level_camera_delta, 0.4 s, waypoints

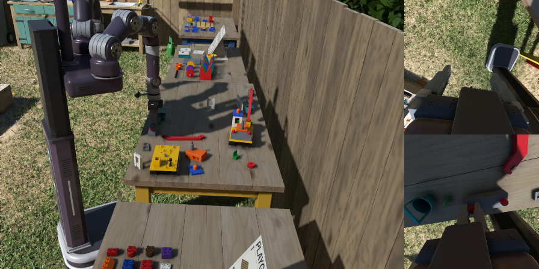R -224 824 1738, -1 100 0, -3 0 -100, 15. L -588 607 2131, 0 100 0, 49 0 -87, 94. Base. Camera 1677, 2 46 89, 100 -4 0

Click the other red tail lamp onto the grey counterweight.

R500508500500500499485 L500500500 B500500500
